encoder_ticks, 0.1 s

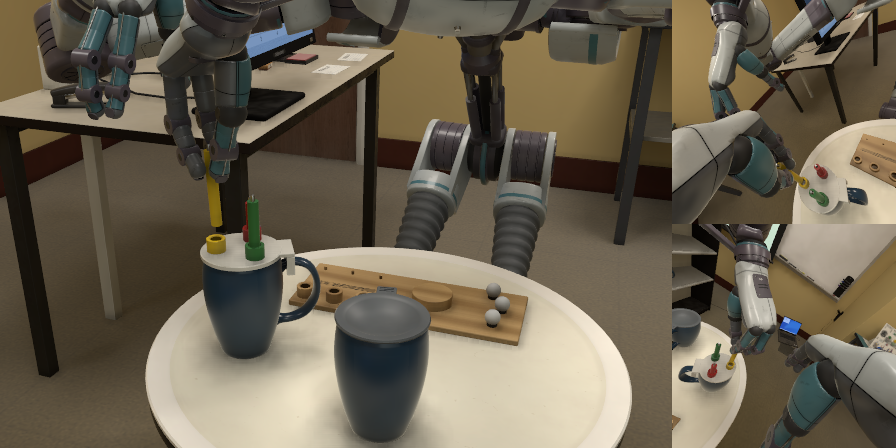R joints 99 58 -36 130 -117 103 -126, 645 -253 280, 0 0 -100, 100 0 0, 119, tips 21 -13 152, 30 130 154, 6 130 155. L joints 134 20 -90 83 127 -72 -57, 720 -125 232, 0 1 -100, 45 90 1, 0, tips 21 -46 153, 34 -65 154, 9 -68 155. Torso joints 280. Camera 1346 268 474, -85 -35 -40, -38 93 1
3169,2707,1633,3526,719,3219,611,119,21,-13,152,30,130,154,6,130,155,3568,2276,1022,2989,3489,1225,1395,0,21,-46,153,34,-65,154,9,-68,155,280

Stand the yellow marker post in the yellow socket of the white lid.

3169,2707,1633,3526,719,3219,611,119,21,-13,152,30,130,154,6,130,155,3565,2278,1022,2993,3485,1228,1395,0,21,-50,152,34,-63,154,9,-65,154,280
